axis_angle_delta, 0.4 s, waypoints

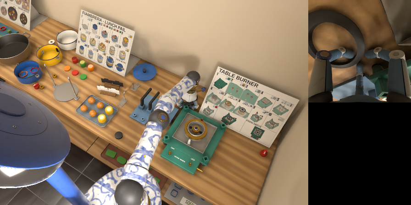R 713 70 859, -1 1 -100, -91 -42 0, 31, tips 0 -23 132, 20 12 132, -20 12 132. Base. Camera -115 -216 2079, 49 31 -81, 54 -84 1

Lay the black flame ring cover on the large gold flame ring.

position: 0.0 0.0 -0.2; rotation: 0.21 0.96 0.21 0.1; gripper: 2.0; thumb: 0.0 0.4 0.0; index: -0.6 -0.3 0.1; middle: 0.6 -0.4 0.0
base: 0.0 0.0 0.0
